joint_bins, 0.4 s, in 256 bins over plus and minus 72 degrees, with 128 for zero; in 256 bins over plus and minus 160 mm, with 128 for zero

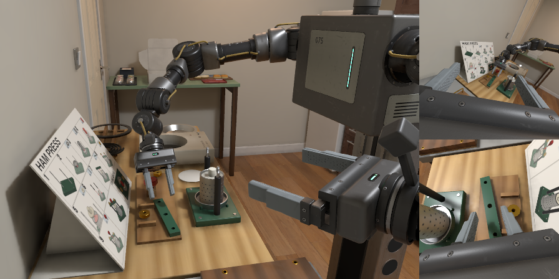R joints 82 23 -112 75 -30 26 -124, 585 -59 907, -6 67 -74, 100 9 -1, 46. L joints 10 64 15 97 -59 44 -122, 497 419 1178, 45 -89 -7, -89 -45 9, 110. Torso joints 807. Camera 715 763 1364, -29 -89 -34, -95 30 2

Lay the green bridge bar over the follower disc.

127 127 128 127 128 128 128 107 128 128 127 128 128 128 128 255 128
